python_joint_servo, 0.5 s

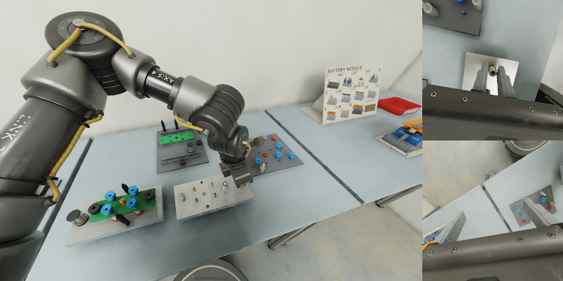R joints 3 147 12 108 -80 58 118, 340 -457 1212, 0 0 -100, 0 100 0, 110. L joints 115 -4 -103 115 -54 4 -43, 387 -92 939, 8 -29 -95, -97 -26 0, 18. Torso joints 652. Base. Head 1 43. Camera 133 1 1353, 73 1 -68, 2 -100 0
right.servo_j([0.052, 2.557, 0.215, 1.881, -1.393, 1.006, 2.068])
right.gripper.move(0.110)
left.servo_j([2.007, -0.062, -1.790, 2.004, -0.948, 0.077, -0.758])
left.gripper.move(0.018)
torso.move(0.652)
base.move(0.000, 0.000, 0.000)
head.move(0.020, 0.751)

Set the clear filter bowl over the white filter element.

right.servo_j([0.053, 2.557, 0.216, 1.882, -1.394, 1.006, 2.068])
left.servo_j([2.055, -0.043, -1.755, 1.995, -0.970, 0.142, -0.744])
left.gripper.move(0.020)
head.move(0.017, 0.750)
